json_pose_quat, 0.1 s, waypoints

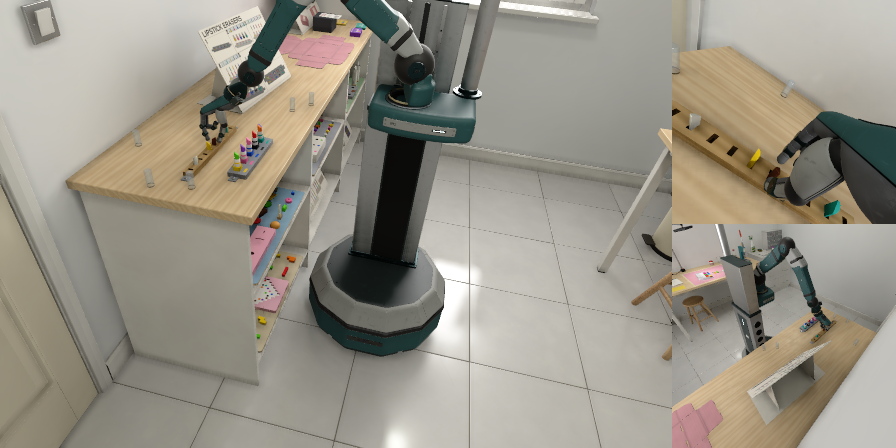R 211 -568 841, 19 0 -98, -3 -100 0, 12, tips 15 28 124, 15 67 126, 6 43 74. Base. Camera 1375 56 1526, -77 -14 -62, -23 97 6
{"arm": {"position": [0.211, -0.568, 0.841], "rotation": [0.000, -0.995, 0.014, -0.094], "gripper": 0.012, "thumb": [0.015, 0.028, 0.124], "index": [0.015, 0.067, 0.126], "middle": [0.006, 0.043, 0.074]}, "base": [0.000, 0.000, 0.000]}

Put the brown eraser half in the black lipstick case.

{"arm": {"position": [0.211, -0.569, 0.836], "rotation": [0.000, -0.995, 0.016, -0.097], "gripper": 0.011, "thumb": [0.015, 0.027, 0.124]}}
